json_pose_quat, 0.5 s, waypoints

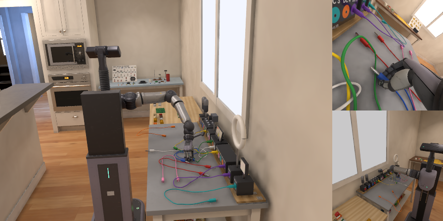R -244 -536 814, -6 -18 -98, -91 42 -2, 12, tips 12 27 105, 17 52 106, 4 51 105, -11 51 102. Base. Camera -1713 -327 1582, 96 -4 -29, -5 -100 -4
{"arm": {"position": [-0.244, -0.536, 0.814], "rotation": [0.073, 0.533, -0.841, 0.059], "gripper": 0.012, "thumb": [0.012, 0.027, 0.105], "index": [0.017, 0.052, 0.106], "middle": [0.004, 0.051, 0.105], "ring": [-0.011, 0.051, 0.102]}, "base": [0.000, 0.000, 0.000]}

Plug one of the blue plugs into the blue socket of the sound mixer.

{"arm": {"position": [-0.241, -0.536, 0.815], "rotation": [0.069, 0.530, -0.843, 0.063], "gripper": 0.000, "thumb": [0.016, 0.055, 0.092], "index": [0.016, 0.036, 0.100], "middle": [0.004, 0.043, 0.102], "ring": [-0.011, 0.046, 0.102]}}
